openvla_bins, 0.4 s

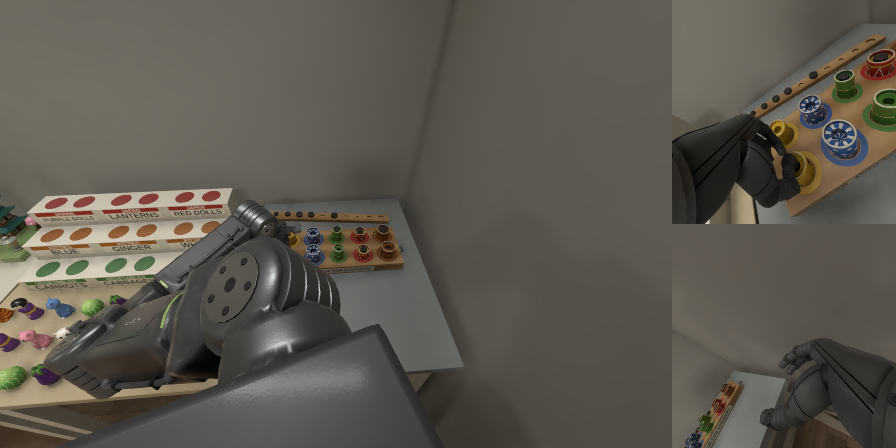R 242 341 336, -42 -52 74, 89 -8 45, 55, tips 12 6 104, 20 73 106, 6 73 105, -9 34 55, -18 32 50. L -137 67 722, 15 77 62, 9 61 -78, 8, tips 15 -24 90, 15 -52 92, 6 -38 55, -8 -35 49, -18 -34 45. Base. Head 69 44. Camera 627, 0 -72 -69

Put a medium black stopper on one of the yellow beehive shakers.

128 128 128 128 128 128 173 128 128 128 128 128 128 128 128 128 128 128 128 128 128 128 126 130 133 128 128 128 0 128 128 128 128 128 128 128 128 128 128 128 128 128 128 128 128 128 128 128 128
